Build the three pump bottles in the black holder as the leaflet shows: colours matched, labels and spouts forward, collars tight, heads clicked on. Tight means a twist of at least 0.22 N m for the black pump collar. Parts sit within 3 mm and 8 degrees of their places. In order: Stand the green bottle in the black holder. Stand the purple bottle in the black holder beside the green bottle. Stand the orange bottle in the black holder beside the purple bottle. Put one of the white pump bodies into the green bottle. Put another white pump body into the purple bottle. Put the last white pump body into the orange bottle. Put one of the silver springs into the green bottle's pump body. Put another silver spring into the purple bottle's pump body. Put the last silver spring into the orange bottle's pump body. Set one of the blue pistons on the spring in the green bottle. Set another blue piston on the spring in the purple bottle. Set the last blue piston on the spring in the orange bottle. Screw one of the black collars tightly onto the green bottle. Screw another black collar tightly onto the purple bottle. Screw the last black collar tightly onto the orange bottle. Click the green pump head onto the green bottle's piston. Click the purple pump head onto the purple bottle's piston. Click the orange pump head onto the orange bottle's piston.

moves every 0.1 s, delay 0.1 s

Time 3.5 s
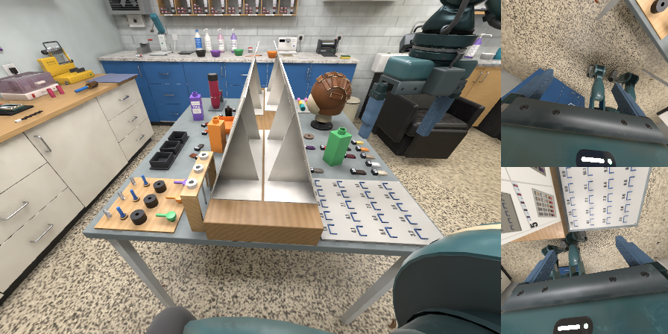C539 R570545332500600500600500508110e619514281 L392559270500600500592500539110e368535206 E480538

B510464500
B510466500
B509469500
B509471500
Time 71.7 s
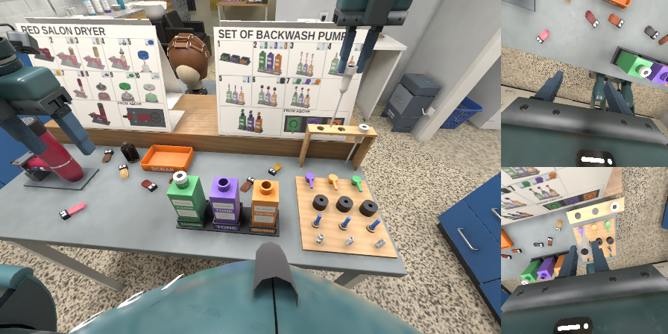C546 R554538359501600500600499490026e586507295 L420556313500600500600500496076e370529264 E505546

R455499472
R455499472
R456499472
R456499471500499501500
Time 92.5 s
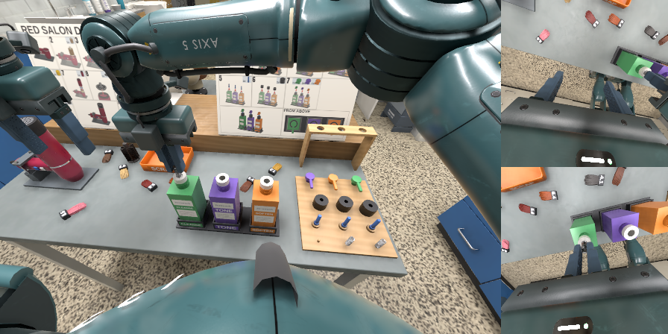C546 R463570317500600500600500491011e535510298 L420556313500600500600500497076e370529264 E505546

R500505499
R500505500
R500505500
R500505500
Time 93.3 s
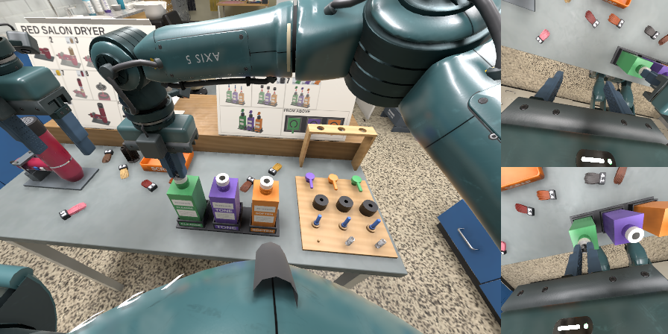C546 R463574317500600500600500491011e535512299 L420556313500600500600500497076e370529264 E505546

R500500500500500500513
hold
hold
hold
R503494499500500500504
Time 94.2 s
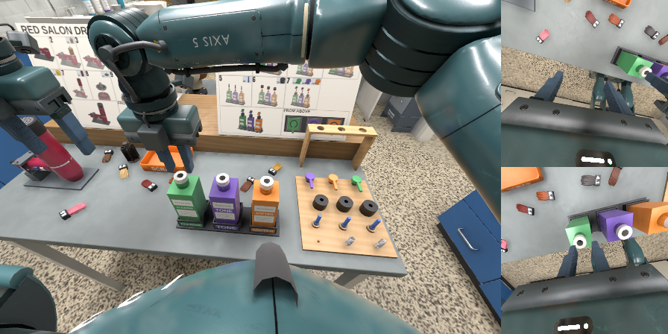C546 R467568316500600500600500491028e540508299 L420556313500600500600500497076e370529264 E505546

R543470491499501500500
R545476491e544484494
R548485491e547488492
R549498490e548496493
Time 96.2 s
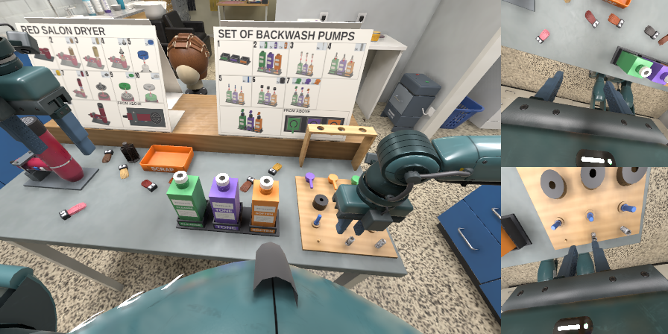C546 R556602298499600500600501491028e623527271 L420556313500600500600500496076e370529264 E505546

hold
hold
hold
hold
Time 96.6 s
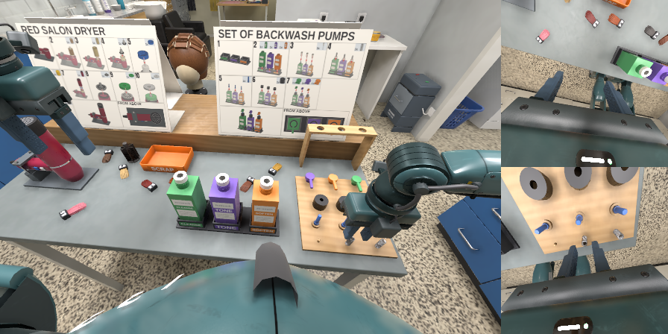C546 R560605297500600500600500491028e625529267 L420556313500600500600500497076e370529264 E505546

R501509501
R501517502e496503506
R501515501
R500508500
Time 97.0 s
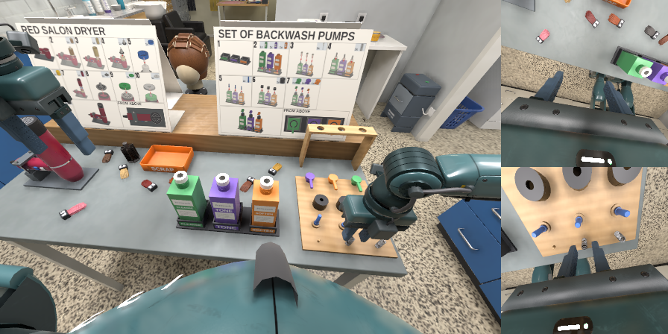C546 R560607298500600500600500491028e625530268 L420556313500600500600500497076e370529264 E505546

hold
R500501500
hold
R500500500500500500472
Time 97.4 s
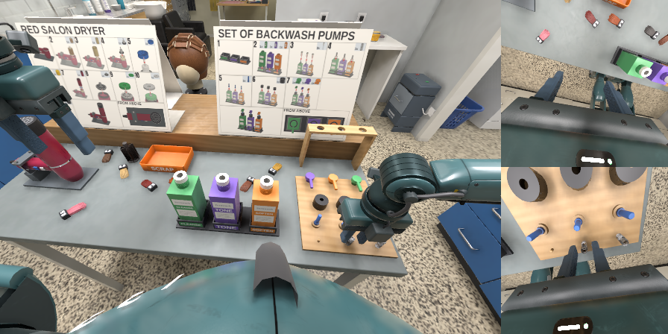C546 R560610298500600500600500491028e624530269 L420556313500600500600500497076e370529264 E505546

hold
hold
hold
hold
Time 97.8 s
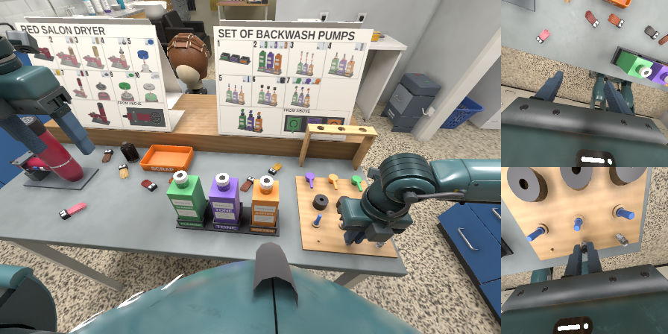C546 R560610298500600500600500491011e624530269 L420556313500600500600500496076e370529264 E505546

hold
R500493500
R500482501
R497472501
R493468502
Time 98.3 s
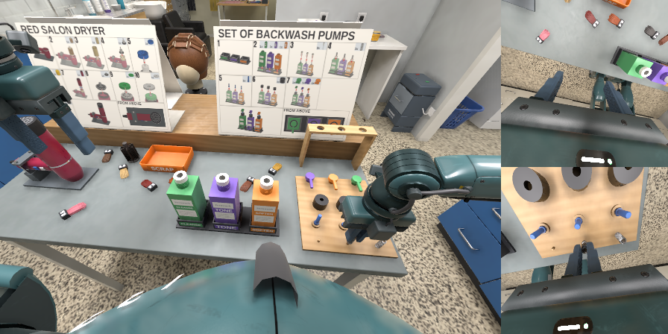C546 R560607298500600500600500491011e625529268 L420556313500600500600500497076e370529264 E505546

R484466504
R473463507
R465461508500500499500e474472527
R462461509e470471527
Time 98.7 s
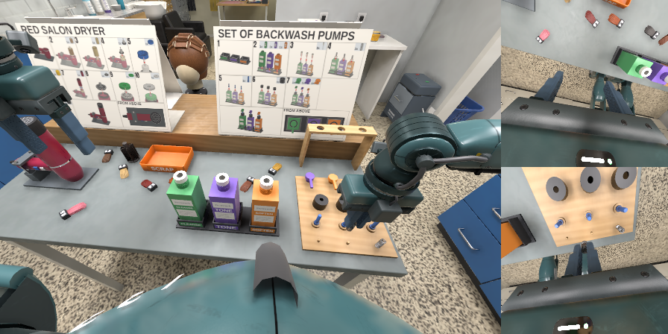C546 R553592300500600500600500491011e621522272 L420556313500600500600500497076e370529264 E505546

R461461509e469473524
R461462509e468475521
R461464509e466477519
R458467510e463479519
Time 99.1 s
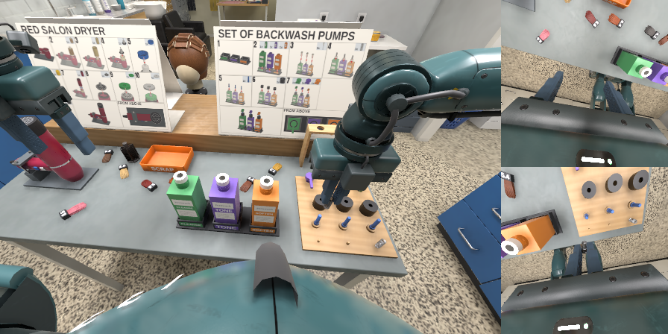C546 R537575303500600500600500491011e608510282 L420556313500600500600500497076e370529264 E505546

R454474511e458482519
R450482512e454486520
R448490513501501500500e451491519
R447497512e450496518
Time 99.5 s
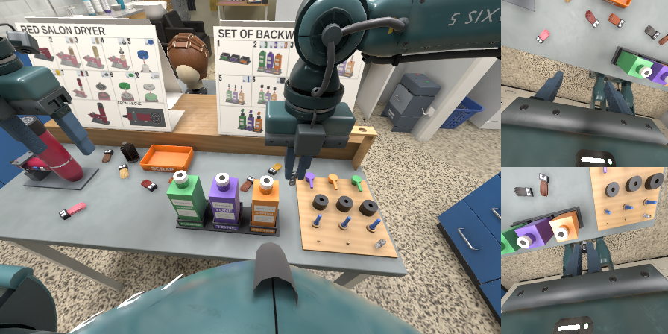C546 R517563308500600499600500492011e589502291 L420556313500600500600500497076e370529264 E505546

R448503512e450501515
R449505513e450503512
R457507511
R470508507
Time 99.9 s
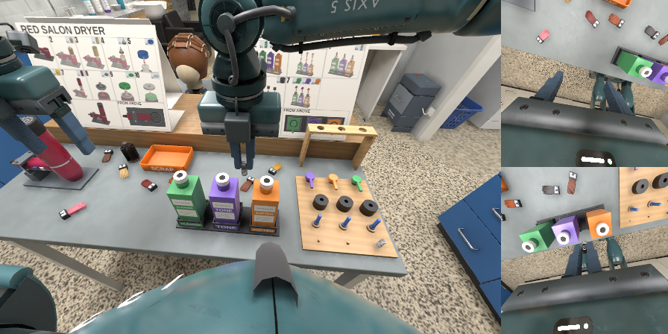C546 R495563313501600499600499491011e567502298 L420556313500600500600500497076e370529264 E505546

R484509505
R493509503
R497508501
hold
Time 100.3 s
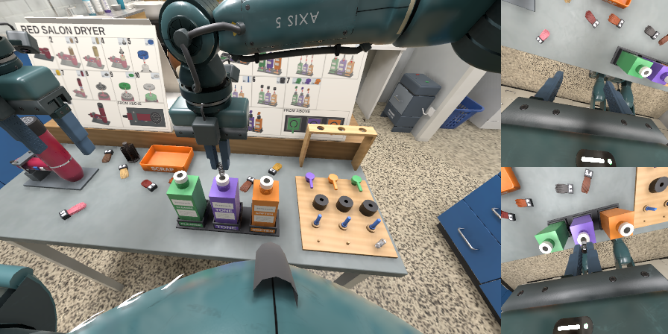C546 R486567315500600500600500491011e558504300 L420556313500600500600500496076e370529264 E505546

hold
hold
R501501500
R501502501
R501504501
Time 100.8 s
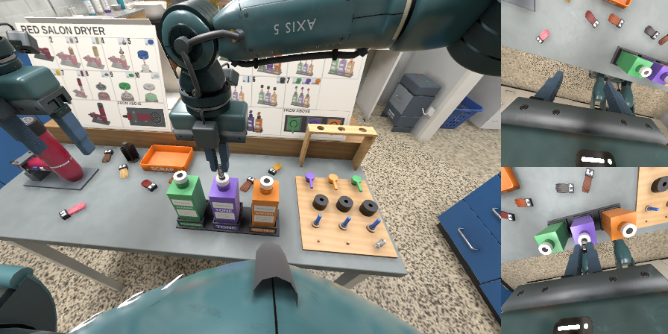C546 R486568315500600500600500491011e558505300 L420556313500600500600500497076e370529264 E505546

R500505501
R500505501
R500505500
R500506500
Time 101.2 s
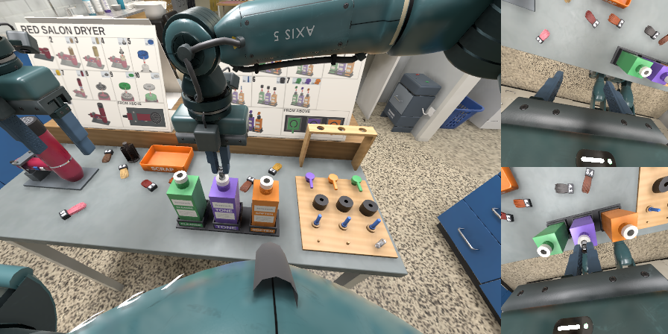C546 R486570315500600500600500491011e558506300 L420556313500600500600500497076e370529264 E505546

R500506500
R500505500
R500505500
R500505500
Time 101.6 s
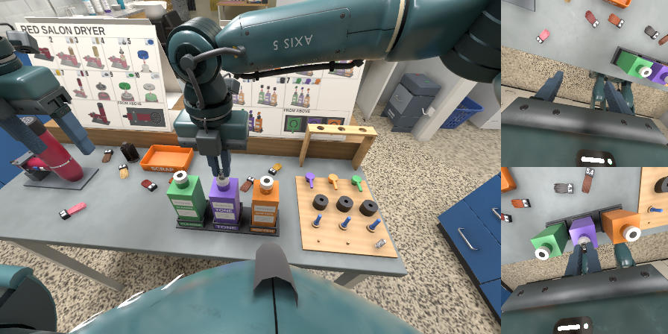C546 R486572315500600500600500491011e558507301 L420556313500600500600500497076e370529264 E505546

R500505500
R500504500
hold
hold
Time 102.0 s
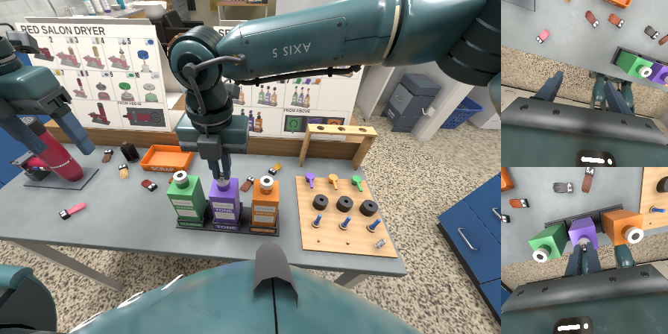C546 R486574315500600500600500491011e558508301 L420556313500600500600500497076e370529264 E505546

hold
R500500500500500500513
hold
hold
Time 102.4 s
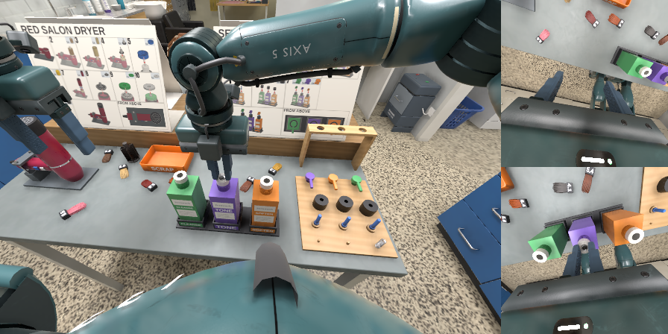C546 R486574315500600500600500491020e558508301 L420556313500600500600500497076e370529264 E505546

hold
R504494499500500500504
R510485498
R521477496
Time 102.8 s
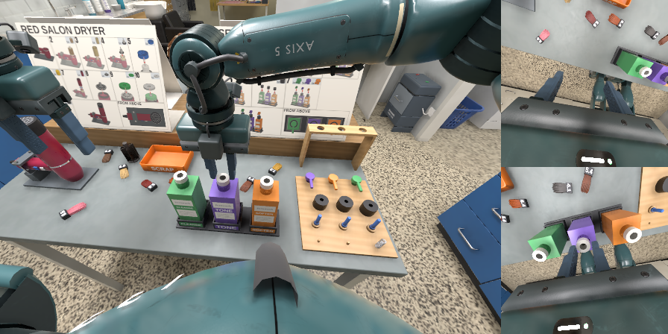C546 R487572315500600500600500491028e559508301 L420556313500600500600500497076e370529264 E505546

R534475493e535484489
R544477491
R548481490
R549489489
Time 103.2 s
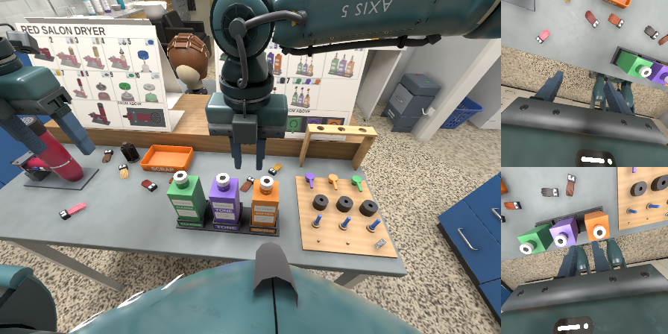C546 R502563312500600500600500491028e572502297 L420556313500600500600500497076e370529264 E505546

R550500489
R549511490e546508482
R546521490499499500500e543513482
R544527491e540517482
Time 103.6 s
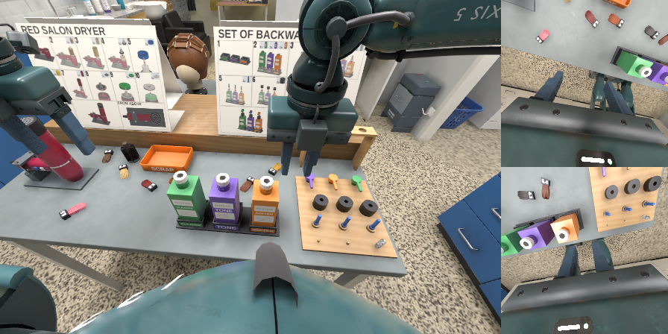C546 R523564308500600501600500491028e593503289 L420556313500600500600500496076e370529264 E505546

R542531491e538519481
R541531491
R541531491
R541531491
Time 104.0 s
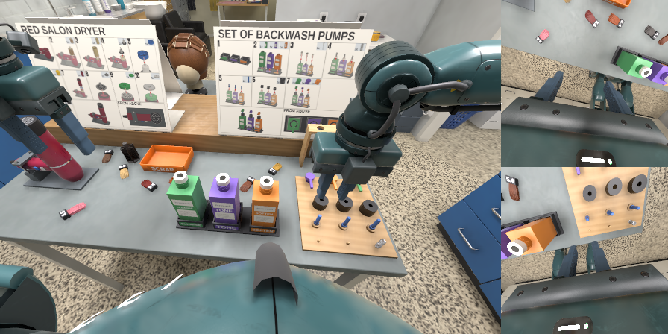C546 R541577304500600500600500492028e610511281 L420556313500600500600500497076e370529264 E505546

R541532491
R541531491
R541531492500500500500
R541531492e522519463
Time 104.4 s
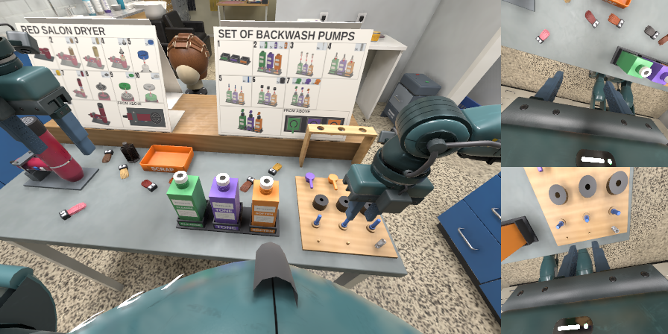C546 R559591300500600500600500491028e623522268 L420556313500600500600500497076e370529264 E505546

R540530492e519519463
R534525493e514517468
R525519494
R515512497
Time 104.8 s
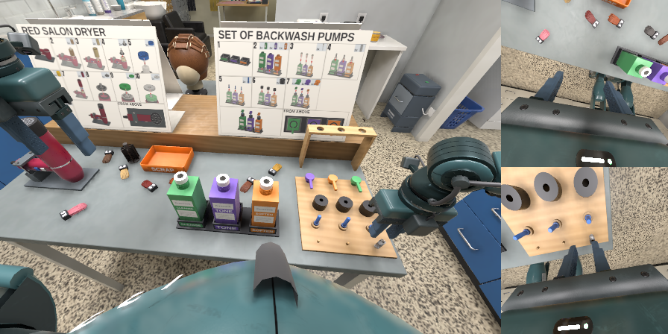C546 R575603297500600500600500491028e632531253 L420556313500600500600500496076e370529264 E505546

hold
R502501500
hold
hold
R500508500
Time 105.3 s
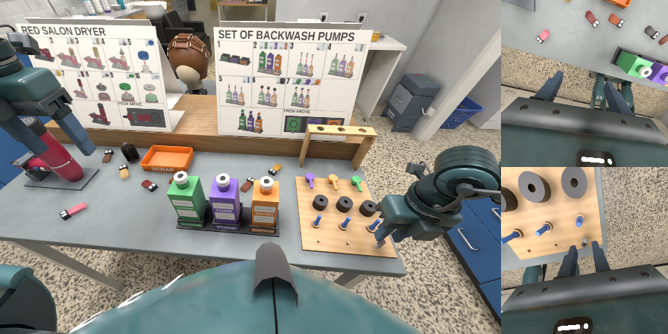C546 R577605296500600500600500491028e633533249 L420556313500600500600500497076e370529264 E505546

R500516499
R500515499
R500508500
R500503500
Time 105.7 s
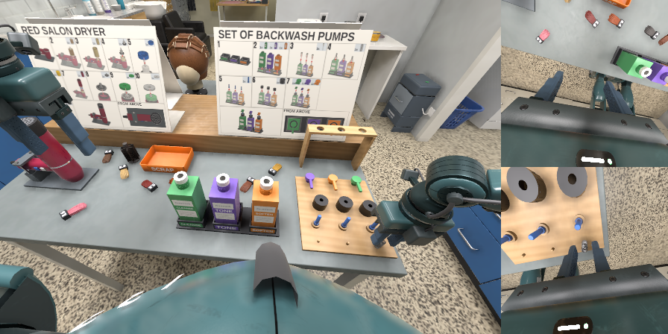C546 R577610296500600500600500491028e633534250 L420556313500600500600500497076e370529264 E505546

hold
hold
R500500500500499500472
hold
hold
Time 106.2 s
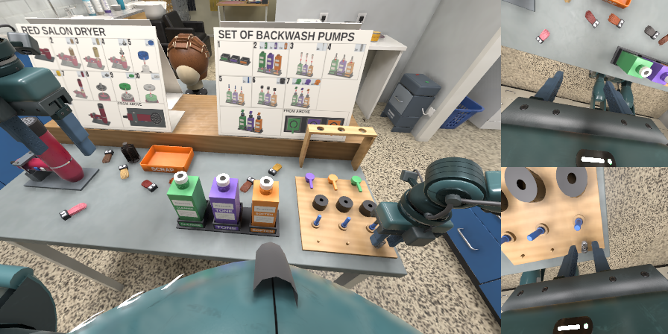C546 R577611296500600500600500492025e633535250 L420556313500600500600500496076e370529264 E505546

hold
hold
hold
R500498500
R500487500
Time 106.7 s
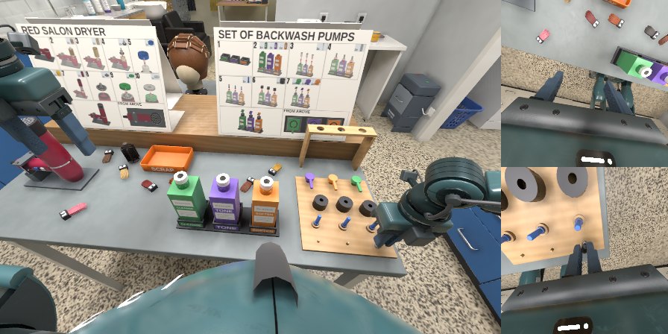C546 R577611296500600500600500492011e633535250 L420556313500600500600500497076e370529264 E505546

R499476501
R494470502
R486469503
R472471507e489481527
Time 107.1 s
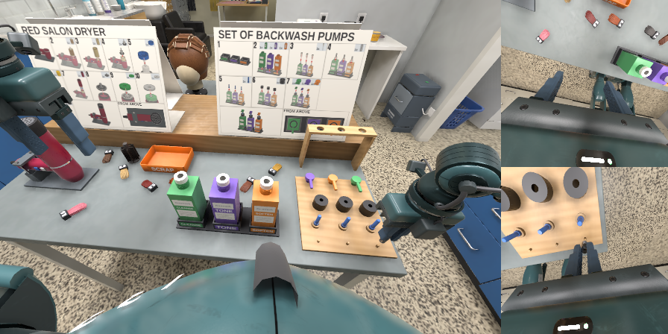C546 R576602297500600501600500492011e633533249 L420556313500600500600500497076e370529264 E505546

R460472510499501500500e482476541
R454472511e475473546
R453473511e472474543
R453473512e468476540
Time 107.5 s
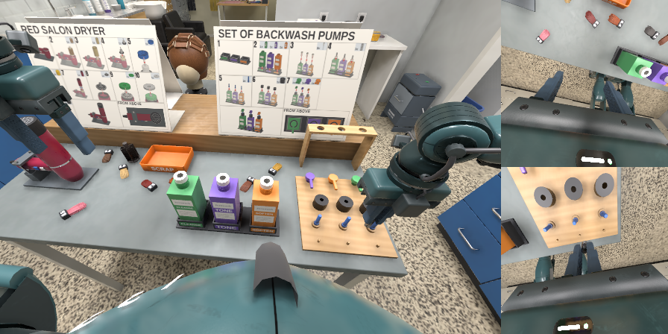C546 R561589300500600500600500491011e626523264 L420556313500600500600500497076e370529264 E505546

R453472512e465476536
R454473511501500500500e463477532
R454473511e462479528
R453473512e460480525
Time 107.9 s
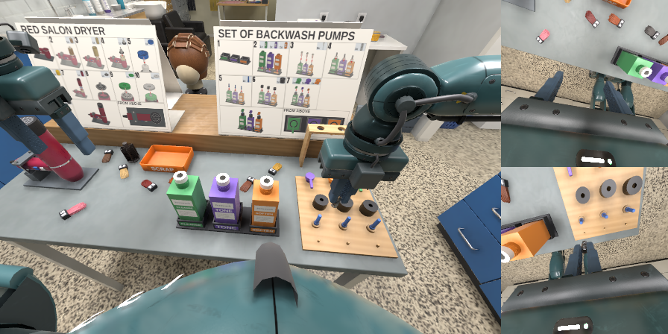C546 R541577305500600500600499491011e611512280 L420556313500600500600500497076e370529264 E505546

R452475512e458482523
R452479512e456485520
R454485511e457489517
R464494509
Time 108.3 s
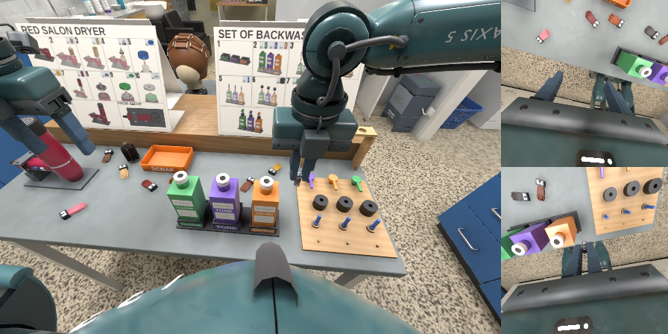C546 R520567310500600500600500492011e592505291 L420556313500600500600500497076e370529264 E505546

R476502506
R488507503
R495508502
R499506501
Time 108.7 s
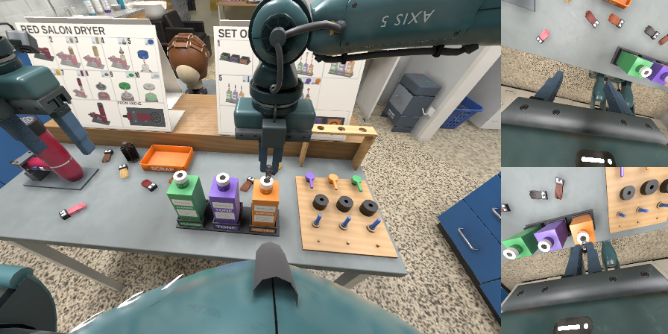C546 R509566312500600500600500492011e581504295 L420556313500600500600500497076e370529264 E505546

hold
hold
hold
R500501501
R500502502
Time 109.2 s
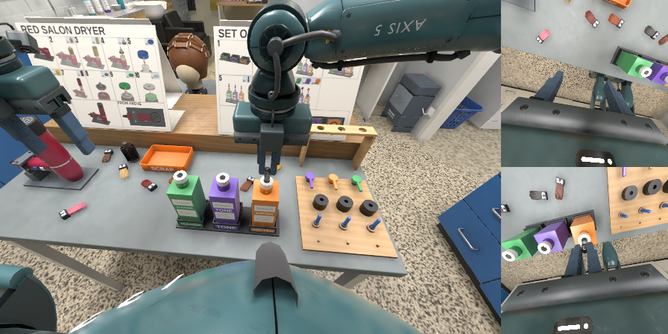C546 R509567313500600500600500492011e581504296 L420556313500600500600500496076e370529264 E505546

hold
hold
hold
R500501500
R500503500
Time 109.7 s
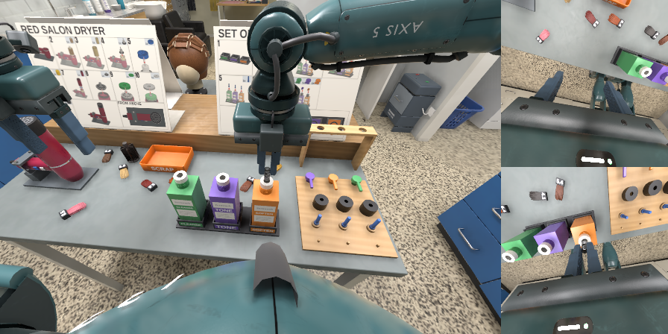C546 R509568313500600500600500492011e581505296 L420556313500600500600500497076e370529264 E505546

R500505499
R500505499
R500505500
R500500500
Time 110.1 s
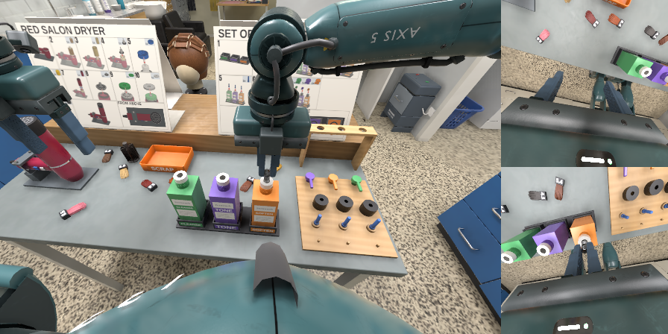C546 R509569313500600500600500492011e581505296 L420556313500600500600500497076e370529264 E505546

hold
hold
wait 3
R500498500
R500496500
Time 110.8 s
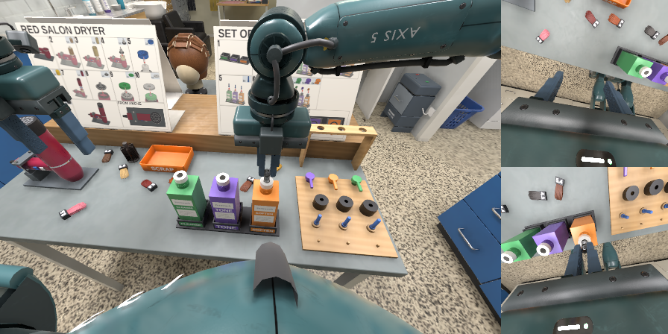C546 R509569313500600500600500492011e581505296 L420556313500600500600500497076e370529264 E505546

hold
hold
hold
R500501501
R501501502
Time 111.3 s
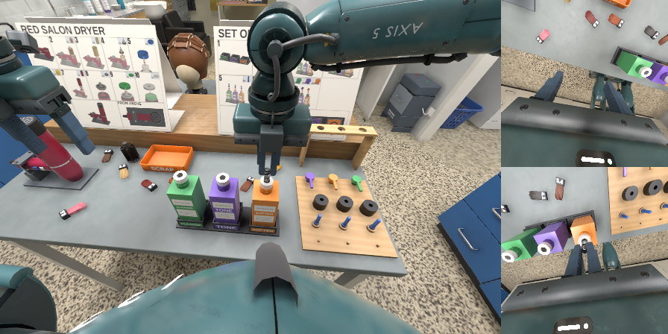C546 R509568313500600500600500492011e581505296 L420556313500600500600500497076e370529264 E505546

hold
hold
hold
R499502500
R499504500
